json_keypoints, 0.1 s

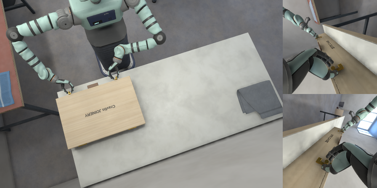R 459 -397 899, 85 0 -53, 0 100 1, 22, tips 13 20 104, 18 55 105, 4 55 105. L 460 -47 898, 85 0 -53, 1 100 0, 23, tips 14 -21 104, 18 -56 105, 3 -56 105. Base. Camera 908 -4 2243, -19 7 -98, 32 95 1
{"right": {"points": [357.3, -397.4, 963.1, 458.8, -418.2, 899.1, 458.9, -376.4, 899.3], "thumb": [13.5, 20.5, 104.1], "index": [17.9, 54.6, 104.9], "middle": [3.7, 55.2, 104.5]}, "left": {"points": [358.1, -46.1, 962.0, 460.0, -25.3, 898.5, 459.8, -67.9, 898.4], "thumb": [13.6, -20.9, 104.0], "index": [18.0, -56.0, 105.1], "middle": [3.1, -56.3, 105.0]}, "base": [0.0, 0.0, 0.000]}

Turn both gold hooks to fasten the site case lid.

{"right": {"points": [355.7, -397.4, 963.3, 457.2, -420.2, 899.2, 457.3, -374.5, 899.5], "thumb": [12.5, 20.5, 104.1], "index": [17.9, 57.6, 105.0], "middle": [3.7, 59.1, 105.2]}, "left": {"points": [355.3, -45.8, 962.5, 457.2, -22.3, 899.0, 457.0, -70.1, 898.9], "thumb": [13.0, -18.9, 103.8], "index": [18.0, -59.2, 105.1], "middle": [3.1, -59.7, 104.8]}, "base": [-0.2, 0.0, 0.000]}
